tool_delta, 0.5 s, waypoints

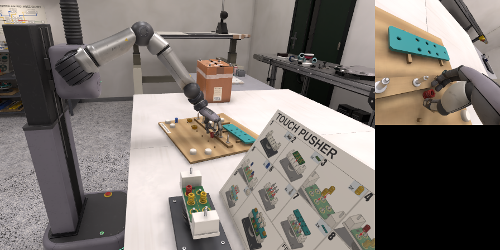R 115 442 953, 0 100 0, 88 0 -48, 26, tips 13 20 105, 20 59 105, 5 58 105, -8 34 55. Base. Camera 1220, 1 39 92, 100 -2 0

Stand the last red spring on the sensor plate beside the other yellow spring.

R499500504500500500499t500500500i500500500m500500500r500500500 B500500500
